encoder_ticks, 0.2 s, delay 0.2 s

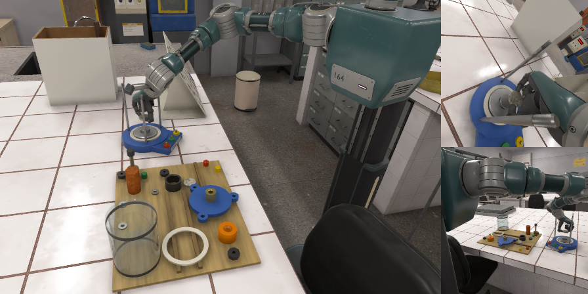R joints 73 70 -97 89 46 -76 109, 514 -490 89, -1 0 -100, 25 -97 -1, 20, tips 17 23 106, 17 70 108, 6 45 63, -10 42 56, -22 41 51. Torso joints 813. Base. Camera 785 511 644, -43 -72 -55, -87 49 4
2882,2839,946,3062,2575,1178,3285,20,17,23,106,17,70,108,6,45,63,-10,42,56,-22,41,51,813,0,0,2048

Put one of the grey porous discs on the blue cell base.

2857,2821,933,3037,2563,1209,3307,5,17,26,105,17,65,106,6,45,63,-10,42,57,-21,41,51,812,0,0,2048
